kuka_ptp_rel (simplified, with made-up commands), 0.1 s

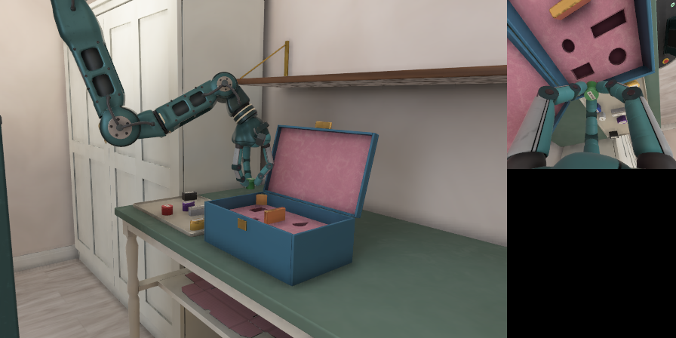R joints 20 12 108 -16 -82 -152, 464 -163 152, 5 5 -100, -65 76 1, 18, tips 0 -17 152, 15 9 152, -16 9 152. Torso joints 719. Base. Camera -91 -983 349, 56 81 -17, 83 -56 2

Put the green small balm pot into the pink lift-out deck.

PTP_REL {A1 2.18, A2 1.63, A3 -4.17, A4 1.23, A5 2.94, A6 -1.36}
GRIP(3.9)
